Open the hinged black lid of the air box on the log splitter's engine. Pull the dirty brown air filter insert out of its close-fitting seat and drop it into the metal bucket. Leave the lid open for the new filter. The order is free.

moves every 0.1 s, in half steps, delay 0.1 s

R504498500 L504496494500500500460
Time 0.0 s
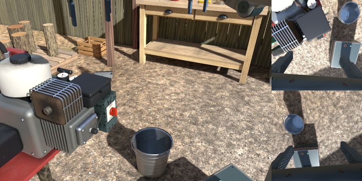C530 R591576614500600500586500552110e636552541 L462550451500600500586500552110e483491363

L506502496500502502460
L510510496498504506460
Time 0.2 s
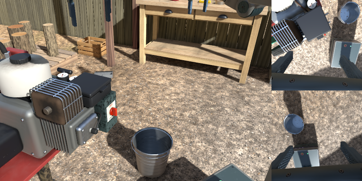C530 R591576614500600500586500552110e636552541 L462549451500600500586500552110e483491363

L518530497498510512460
R502498498 L526550497495514520460
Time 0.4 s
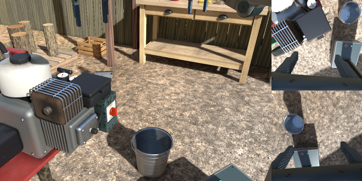C530 R591576614500600500586500552110e636552541 L462551451498600499586502550075e483492363

L532570495493520526460
L534584495493524530460
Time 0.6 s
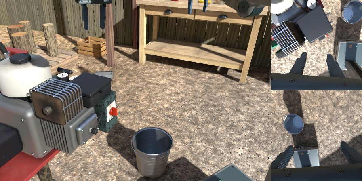C530 R591576614500600500586500552110e636552541 L464556451492600498588508546036e484495363

L532590493491528534473
L532592493491530536500
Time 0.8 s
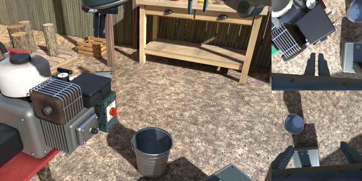C530 R591576614500600500586500552110e635552541 L466563451483599497590517540000e486506363

L530590493491528536500
L528586493492528538500
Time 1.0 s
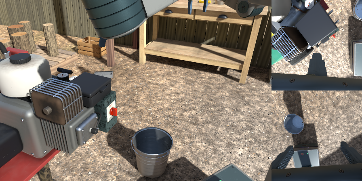C530 R591576614500600500586500552110e635552541 L469572451473596496591527531000e490519362

L526584493490528538500
L526582493490528538500
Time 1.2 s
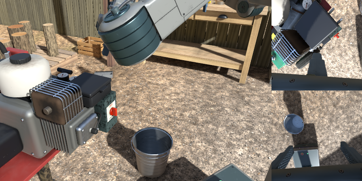C530 R591576614500600500586500552110e635552541 L471579450462593497590538523000e497532362

L524580491490526538500
L522578491490526538500
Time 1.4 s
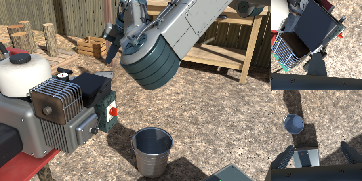C530 R591576614500600500586500552110e635552541 L473587450452588498587548514000e507546362

L522574491490526538500
L520572491490528538500
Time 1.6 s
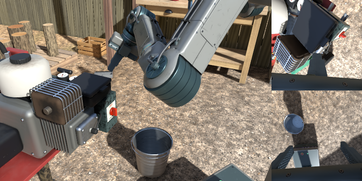C530 R591576614500600500586500552110e635552541 L475595449441580500580559504000e525561361

L520570489490528538500
L518568489490526538500
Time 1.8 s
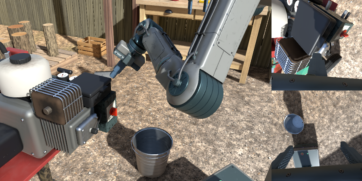C530 R591576614500600500586500552110e635552541 L477602448432573503573568496000e537567359

L516566489490526538500
L510566492489526536500
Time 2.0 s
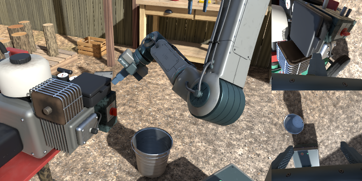C530 R591576614500600500586500552110e635552541 L478606448427568505567573490000e543569359

L498562498491524532500
L478558505493520526500
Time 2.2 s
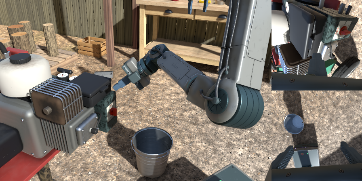C530 R591576614500600500586500552110e635552541 L478612447420560509558580483000e553571358

L466546509495514518500
L462530510
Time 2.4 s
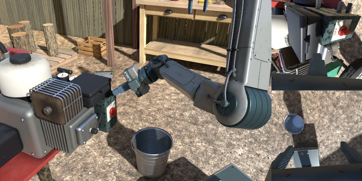C530 R591576614500600500586500552110e635552541 L475618448416553513549584477000e558573360

L472514507
L484502505500500502500
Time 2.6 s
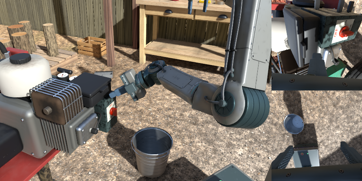C530 R591576614500600500586500552110e635552541 L472620449415552513548584476000e557574361

R504496498 L498498500
hold
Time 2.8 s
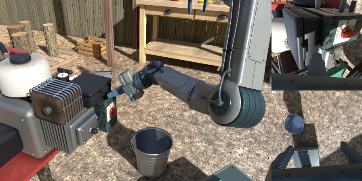C530 R591576614500600500586500552110e635552541 L471620449415551513547585476000e557574361

hold
hold
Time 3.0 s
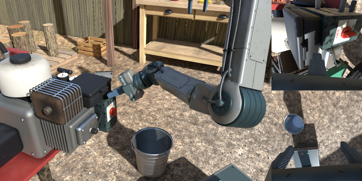C530 R591575614500600500586500552110e635552541 L472620449415551513547585476000e557574361

hold
hold
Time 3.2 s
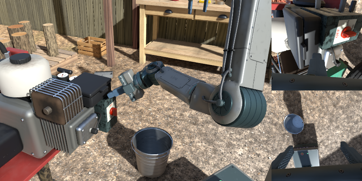C530 R591576614500600500586500552110e635552541 L472620449415551513547585476000e557574361

hold
hold
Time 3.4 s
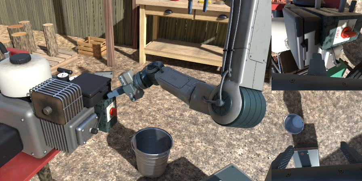C530 R591576614500600500586500552110e635552541 L472620449415551513547585476000e557574361

L496494504
L488490508
L482484511
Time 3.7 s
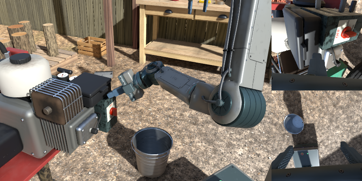C530 R591575614500600500586500552110e635552541 L471620449415551513547585476000e557574361

L480472511500502496500
L482452509498504492500
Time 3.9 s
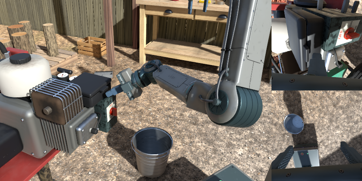C530 R591576614500600500586500552110e635552541 L469618450415552513548584476000e554574362

L486430507497504486500
L478408511495506482500
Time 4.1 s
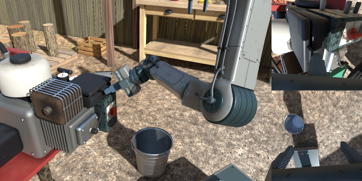C530 R591576614500600500586500552110e635552541 L468615451417554514550583475000e552573362

L473398515495506478500
L461394522493508474500
